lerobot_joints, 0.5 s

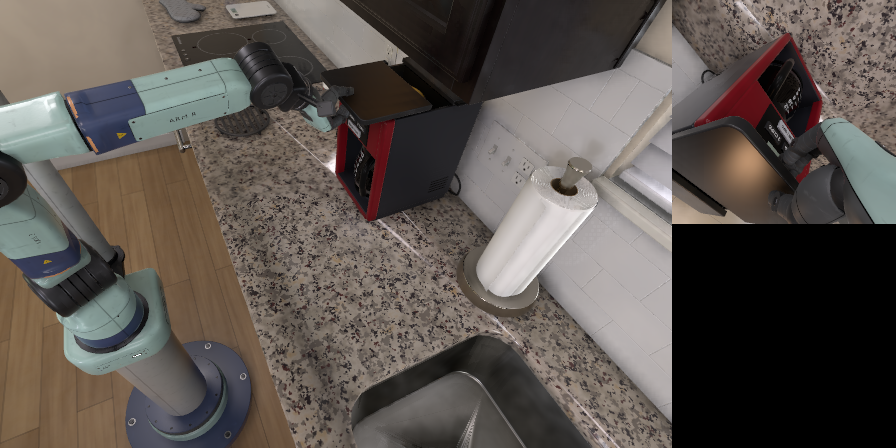R joints -27 16 72 85 3 41 157, -10 618 316, -40 92 -2, 1 -1 -100, 10, tips 14 33 124, 21 58 125, 6 58 125, -10 43 56, -22 42 51. Camera 589 285 719, -57 31 -76, 43 90 5
{"j1.pos": -27.1, "j2.pos": 16.4, "j3.pos": 72.3, "j4.pos": 84.6, "j5.pos": 2.7, "j6.pos": 40.6, "j7.pos": 156.6, "grip.pos": 10, "thumb_x.pos": 13.6, "thumb_y.pos": 32.9, "thumb_z.pos": 123.5, "index_x.pos": 21.5, "index_y.pos": 57.7, "index_z.pos": 125.3, "middle_x.pos": 6.0, "middle_y.pos": 57.8, "middle_z.pos": 124.8, "ring_x.pos": -10.0, "ring_y.pos": 42.8, "ring_z.pos": 55.6, "little_x.pos": -22.1, "little_y.pos": 41.6, "little_z.pos": 50.5}

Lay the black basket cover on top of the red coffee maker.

{"j1.pos": -27.2, "j2.pos": 16.3, "j3.pos": 72.3, "j4.pos": 84.6, "j5.pos": 2.6, "j6.pos": 40.7, "j7.pos": 156.6, "grip.pos": 30, "thumb_x.pos": 14.1, "thumb_y.pos": 21.2, "thumb_z.pos": 124.1, "index_x.pos": 21.7, "index_y.pos": 70.9, "index_z.pos": 125.7, "middle_x.pos": 6.1, "middle_y.pos": 70.8, "middle_z.pos": 125.3, "ring_x.pos": -10.0, "ring_y.pos": 41.8, "ring_z.pos": 57.6, "little_x.pos": -22.1, "little_y.pos": 40.6, "little_z.pos": 51.5}
